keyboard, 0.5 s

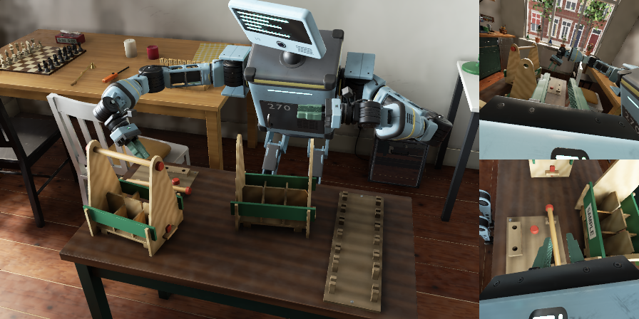R -360 866 1321, 60 68 -43, -25 -34 -90, 29. L 179 672 1263, -99 0 16, 16 0 99, 36. Base. Camera 1010, -1 56 83, 100 2 0

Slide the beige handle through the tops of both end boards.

R> f77
